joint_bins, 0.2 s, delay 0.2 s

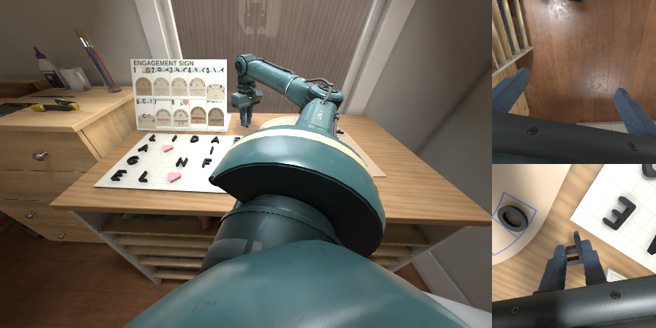R joints 86 102 -76 74 88 -100 1, 256 -692 884, 0 1 -100, 49 87 0, 21. L joints 154 34 -120 91 -40 101 -131, 378 175 1136, 0 0 -100, 0 100 0, 110. Torso joints 258. Base. Head -72 40. Camera 56 -81 1196, 24 -73 -64, -95 -31 0

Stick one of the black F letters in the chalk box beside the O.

125 126 125 95 129 136 77 1 128 128 128 128 128 128 128 255 128 128 128 128 128 128
